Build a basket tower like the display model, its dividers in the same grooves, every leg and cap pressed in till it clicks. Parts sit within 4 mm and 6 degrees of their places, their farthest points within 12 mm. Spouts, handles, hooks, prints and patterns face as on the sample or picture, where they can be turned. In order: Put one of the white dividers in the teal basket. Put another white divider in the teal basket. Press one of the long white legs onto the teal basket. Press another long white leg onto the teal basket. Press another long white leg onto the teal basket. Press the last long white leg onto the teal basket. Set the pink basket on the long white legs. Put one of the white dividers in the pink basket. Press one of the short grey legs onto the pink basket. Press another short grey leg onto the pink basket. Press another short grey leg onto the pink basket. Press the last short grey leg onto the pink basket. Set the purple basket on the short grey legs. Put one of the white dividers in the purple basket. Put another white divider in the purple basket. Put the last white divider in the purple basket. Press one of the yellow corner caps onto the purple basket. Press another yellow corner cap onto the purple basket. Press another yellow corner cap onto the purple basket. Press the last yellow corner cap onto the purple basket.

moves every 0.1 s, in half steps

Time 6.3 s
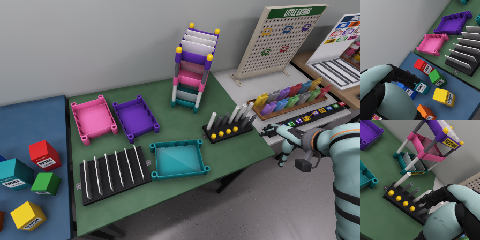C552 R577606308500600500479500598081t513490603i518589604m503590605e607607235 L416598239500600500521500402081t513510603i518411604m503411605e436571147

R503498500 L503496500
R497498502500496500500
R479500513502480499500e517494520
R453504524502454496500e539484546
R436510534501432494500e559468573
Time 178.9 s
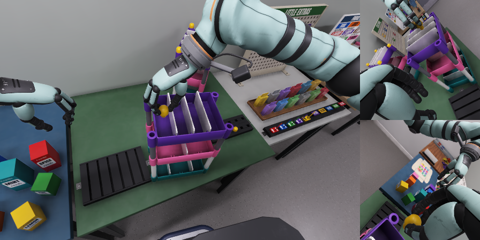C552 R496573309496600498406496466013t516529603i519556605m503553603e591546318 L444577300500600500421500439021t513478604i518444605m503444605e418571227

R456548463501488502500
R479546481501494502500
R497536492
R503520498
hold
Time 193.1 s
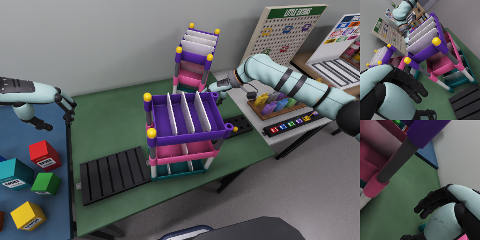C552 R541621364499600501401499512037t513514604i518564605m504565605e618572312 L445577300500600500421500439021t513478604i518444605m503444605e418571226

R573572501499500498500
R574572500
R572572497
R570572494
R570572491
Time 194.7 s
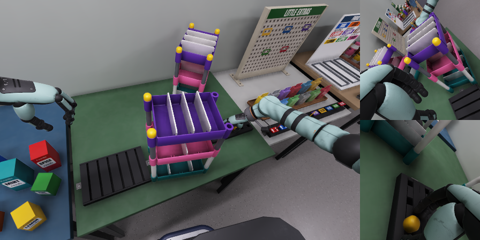C552 R574663362500600500401500513037t513514604i518564605m504565605e624591300 L445577300500600500421500439021t513478604i518444605m503444605e418571226

hold
R500496497500500500500
hold
hold
Rt500505500i499494500m500493500
Rt500511501i501494501m499493502
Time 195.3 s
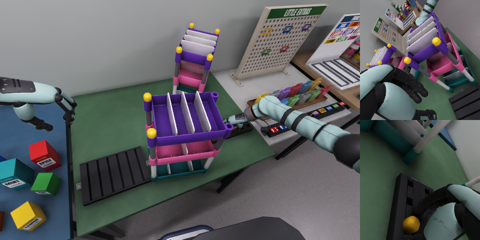C552 R574662362500600500401500513036t513515604i518563605m504564605e624591300 L445577300500600500421500439021t513478604i518444605m503444605e418571226

Rt502520497i501487497m500487496
Rt503523494i500487496m500487495
Rt504524492i499487496m500487495
Rt503524490i499487495m500488494
Rt502524489m501488494
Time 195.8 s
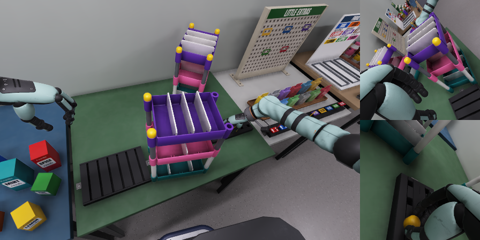C552 R574662362500600500401500513013t515528604i519555604m503552603e624591300 L445577300500600500421500439021t513478604i518444605m503444605e418571226

hold
Rm501490494
Rt501523489
hold
hold
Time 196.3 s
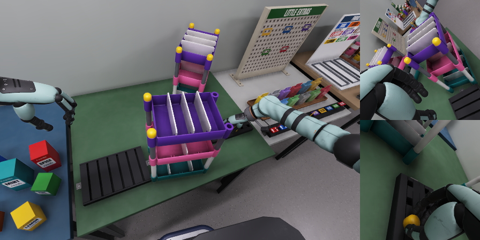C552 R574662362500600500401500513012t515529603i520555604m502552602e624591300 L445577300500600500421500439021t513478604i518444605m503444605e418571226

R500470497
R500442497
R500418493500498500500
R496402488e549456509
R485400476500496503500e546452509
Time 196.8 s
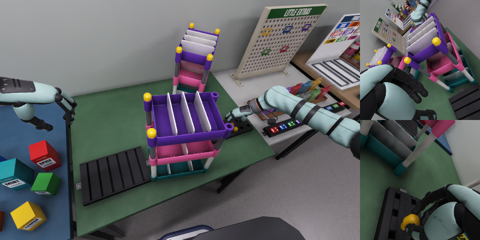C552 R573646361501600501401501512012t516529603i520556604m502552602e634584301 L445577300500600500421500439021t513478604i518444605m503444605e418571226

R477404465
R471406457498494501500
R467408452497492502500
R466410450498494504500
R465414449498494504500
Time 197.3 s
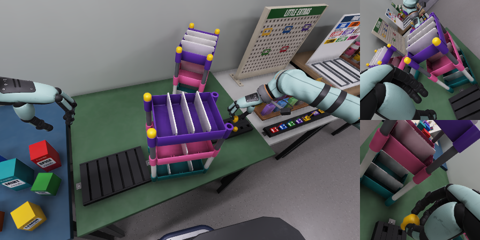C552 R565621349499600500400499507012t516530603i520556604m502552602e643572302 L445577300500600500421500439021t513478604i518444605m503444605e418571227

R463414446498494501500
R463414446498494501500
R461416444498492504500
R460418442498492504500
R460420442497494502500
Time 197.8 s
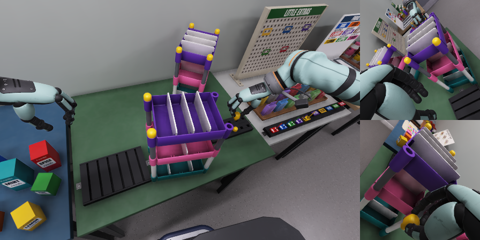C552 R554599334497600500400497501012t516530603i520556604m502552602e644562305 L445577300500600500421500439021t513478604i518444605m503444605e418571227

R459422441498494501500
R461426440500494503500
R462432441498494504500
R467448448
R471468457498498501500
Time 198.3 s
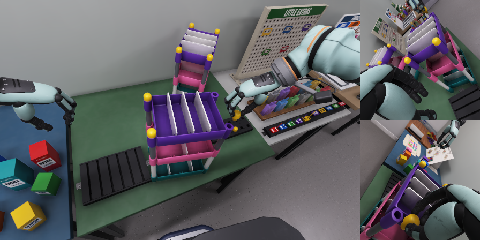C552 R544581318496600498400496497012t516530603i520556604m502552602e639551310 L445577300500600500421500439021t513478604i518444605m503444605e418571227

R484496475
R496518491
R502516496500498500500
hold
hold
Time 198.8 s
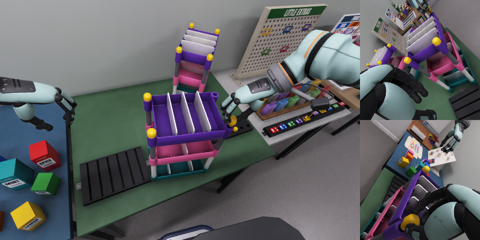C552 R541583315496600498400496495012t516530603i520556604m502552602e637552311 L445577300500600500421500439021t513478604i518444605m503444605e418571227

hold
R499500498504500502500
R500504500507500502500
R502508499
R502510499
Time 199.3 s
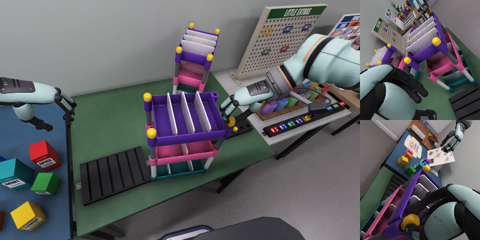C552 R541584315495600501400495495012t516530603i520556604m502552602e638554311 L445577300500600500421500439021t513478604i518444605m503444605e418571227

R502514499
R502516499
R502514499
R500512497
R500512497
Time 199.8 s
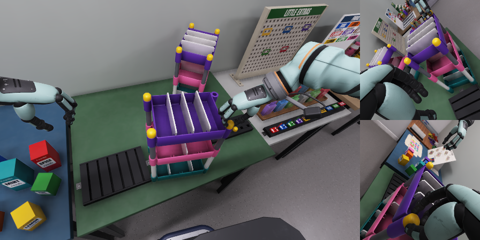C552 R541588316495600501400495495011t516529603i521556604m502550600e638556310 L445576300500600500421500439021t513478604i518444605m503444605e418571227

R500516497
R499516498
R499518498
hold
Rt500519492
Ri498490497m501495498
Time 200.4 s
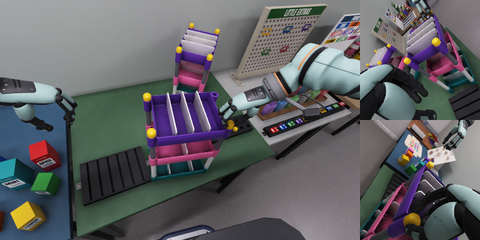C552 R541588316494600501400494495011t516529603i521556604m502549599e638557310 L445577300500600500421500439021t513478604i518444605m503444605e418571227

hold
R500514497t500515495i498493498m501496499
R500504497t500505499i499497500m500499500
R499494498t500499500i499500500m500500501
R498492497t500498500i500501500m500501500
Rt500498500i500501500m500502500
R500494497t500499500i501502500m500503500
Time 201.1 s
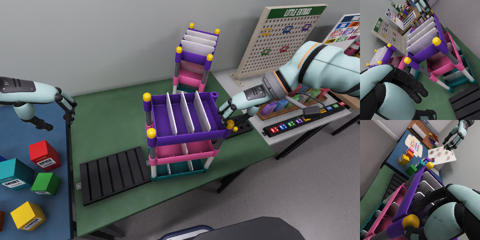C552 R541587316495600501400495495016t516525603i521557604m502551600e638556310 L445577300500600500421500439021t513478604i518444605m503444605e418571227

R503490498t500493500i500506500m500507501
R503472498t498489501i499507501m500509503
R507458502t497490501i497505501m501509504
R520470520500502500500i497502501m501507503
R536494538500504500500m501504502
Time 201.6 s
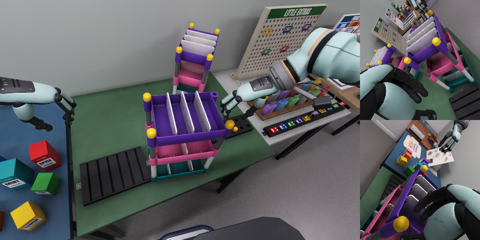C552 R543581318495600501400495496035t514515604i519564605m503561604e639552310 L444577300500600500421500439021t513478604i518444605m503444605e418571227

R549520553500504500500m501503501
R557542560499504498500
R558556562500504497500
R555564559502504499500
R551566557502506499500
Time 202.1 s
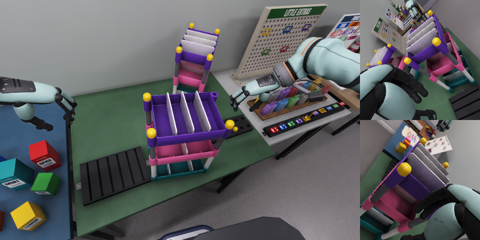C552 R557593334496600501400496499037t513514604i518564605m504564605e647558305 L445577300500600500421500439021t513478604i518444605m503444605e418571227

R549568553500506497500
R548572552500506497500
R547574550500506497500
R544574547500506497500
R541576546502506499500
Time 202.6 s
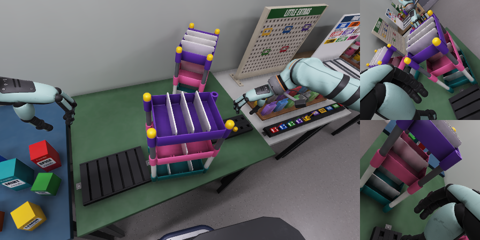C552 R569614349498600500400498505037t513514604i518564605m504564605e647568301 L445577300500600500421500439021t513478604i518444605m503444605e418571227

R540578545502506499500
R539580543500506497500
R536582538
R532586536502504499500
R528590532502506499500
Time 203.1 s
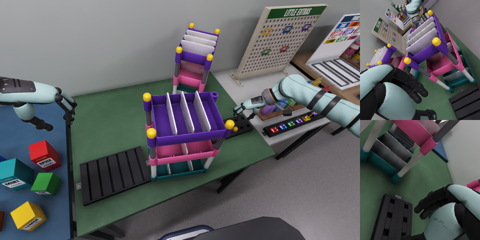C552 R579638361498600500400498509037t513514604i518564605m504564605e640579301 L445577300500600500421500439021t513478604i518444605m503444605e418571227

R523588525500506497500
R515582517
R507574510503504498500
R501556504
R500536500502500499500
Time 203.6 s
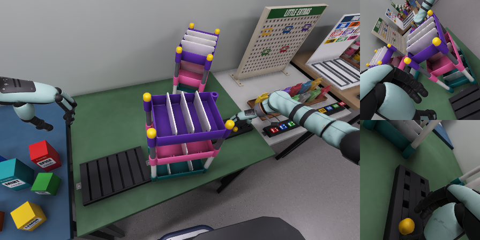C552 R583660366500600500401500513037t513514604i518564605m504564605e626588301 L445577300500600500421500439021t513478604i518444605m503444605e418571226

R499516498
hold
hold
hold
Rt500507500i500494500m500494500
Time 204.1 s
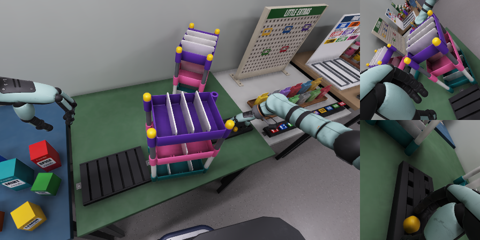C552 R583662366500600500401500512037t513514604i518564605m504564605e624589302 L445577300500600500421500439021t513478604i518444605m503444605e418571226

Rt500512501i501494501m499493502
Rt502521496i501487497m500487495
Rt503523494i500487497m500487495
Rt504524492i499487496m501487495
Rt503523490i499487496m501488494
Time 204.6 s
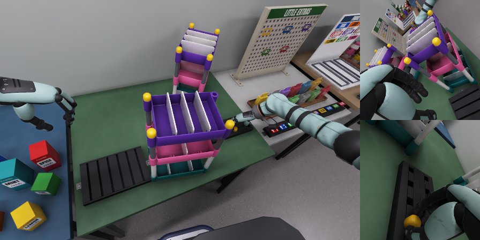C552 R583662366500600500401500512014t515528604i519556605m503553603e624589302 L445577300500600500421500439021t513478604i518444605m503444605e418571226

Rt502524489
hold
hold
R500470497
R500442497
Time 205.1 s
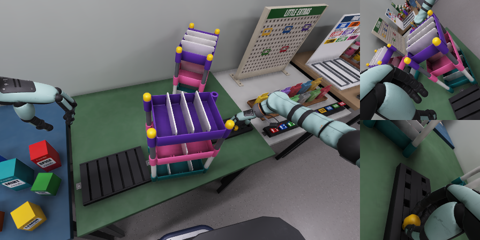C552 R583658366500600500401500513013t515528604i520556605m504553603e626588301 L445577300500600500421500439021t513478604i518444605m503444605e418571226

R494420495
R486406491500500503500
R478402487
R469402485e531456509
R463404483500500503500e524454512
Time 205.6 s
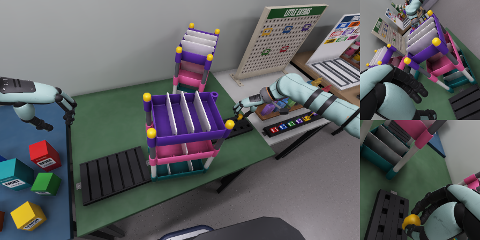C552 R577633363499600501401499513013t515528603i520556605m504553603e638579302 L445577300500600500421500439021t513478604i518444605m503444605e418571226

R459408481
R455410479500500503500
R452410478
R449412478500500503500
R448414476
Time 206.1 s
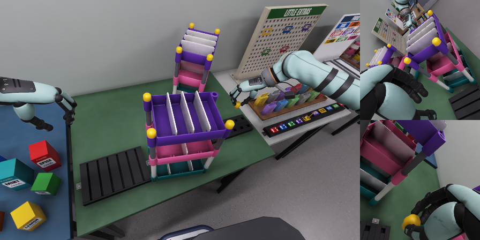C552 R564609357498600501401498513013t515528603i520556605m504553603e641568306 L445577300500600500421500439021t513478604i518444605m503444605e418571227

R445416476500500503500
R442418475
R440420472500498503500
R439422471
R440428472501500502500
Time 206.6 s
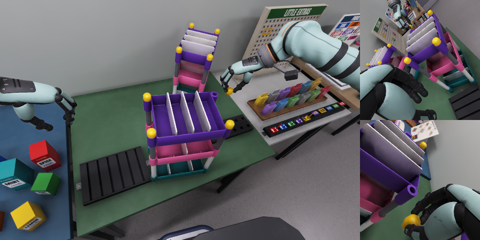C552 R547588350497600501401496513013t515528604i520556605m504553603e634557312 L445577300500600500421500439021t513478604i518444605m503444605e418571227

R440436472
R447452475500500503500
R457470479
R476498488
R494518495
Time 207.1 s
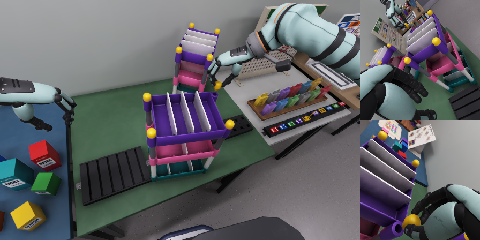C552 R535581345496600501401496513013t515528603i520556605m504553603e626552315 L444577300500600500421500439021t513478604i518444605m503444605e418571226

R502516499
R503504498
hold
hold
R502500499498500501500
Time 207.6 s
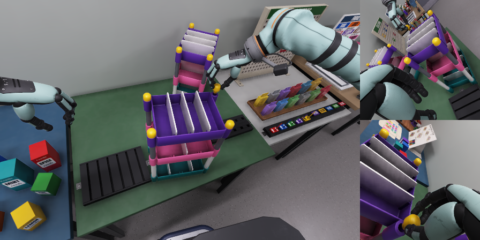C552 R535583345495600501401495513013t515528604i520556605m504553603e626553315 L445577300500600500421500439021t513478604i518444605m503444605e418571226

R502504499497500500500
R503508498
R503512498
R503514498
R503514498
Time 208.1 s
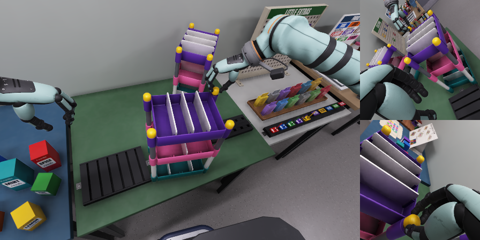C552 R535586345496600499401496513013t515528604i520556605m504553603e626555315 L445577300500600500421500439021t513478604i518444605m503444605e418571226

R502514499
R502512499
R503512498
R502516499
R502518499
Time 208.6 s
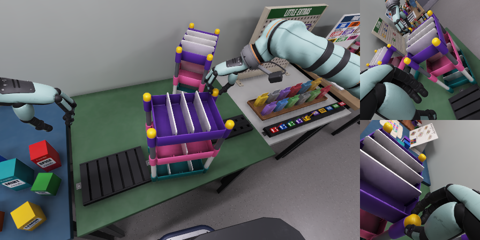C552 R535588345495600500401495513013t515528603i520555604m504553602e626556315 L445577299500600500421500439021t513478604i518444605m503444605e418571227

R502518499
R502518499
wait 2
R502506499t500512496i499494499m500494498
R502494499t500501500i500500501m500499500
R502492499t500499500i500501500m500501500
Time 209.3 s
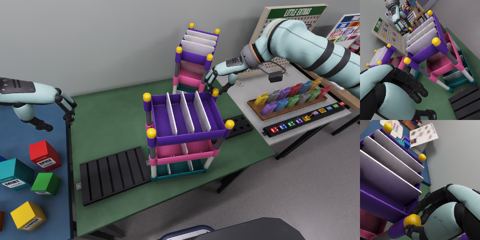C552 R535588345495600500401495513014t515528603i520556605m503553602e626556315 L445577300500600500421500439021t513478604i518444605m503444605e418571227

Rt500499500i500501500m500502500
Rt500499499i500502499m500503499
R503490498t500498500i500503500m500503500
R504474499500502500500t499488500i499509500m500510501
R511458502500504500500t498482501i499514501m500516503
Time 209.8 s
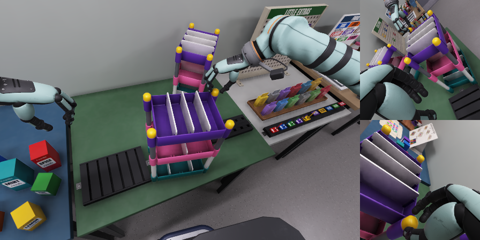C552 R535585345496600500401496513023t515523604i520560605m503558602e626554315 L445577300500600500421500439021t513478604i518444605m503444605e418571226

R538460514499508498500t498480501i498517501m500519503
R567470528499514498500i498511500m500513501
R588484535500520497500m500506500
R598496540500522497500m500501500
R600502541500524497500
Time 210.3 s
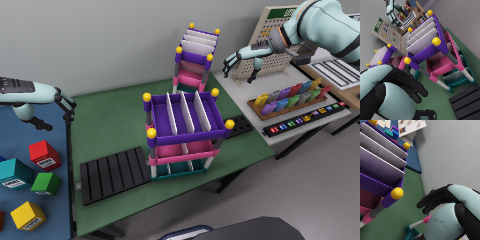C552 R553579354497600500404498528060t513504605i518576605m503576605e638549311 L445577300500600500421500439021t513478604i518444605m503444605e418571226

R597506541500524497500
R588506535500520497500
R575504532500518497500
R558502525500512497500
R542498516500508497500
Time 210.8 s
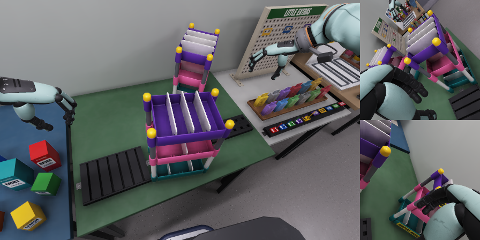C552 R575581364499600500410499544060t513503605i518576605m503575605e649548305 L445577300500600500421500439021t513478604i518444605m503444605e418571226

R522498506
hold
hold
hold
hold
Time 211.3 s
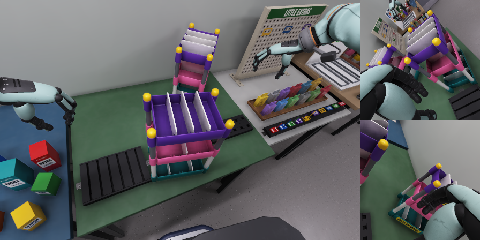C552 R578581365500600500411500546060t513503605i518576605m503575605e649548304 L445577300500600500421500439021t513478604i518444605m503444605e418571227

R502496499
hold
hold
hold
hold
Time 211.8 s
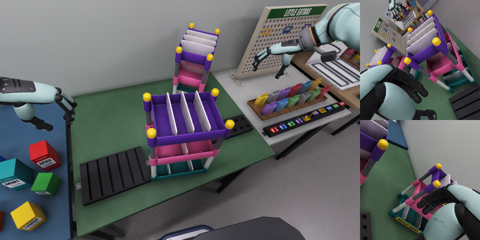C552 R578581365500600500411500546060t513503605i518576605m503575605e649548304 L445577300500600500421500439021t513478604i518444605m503444605e418571227

done
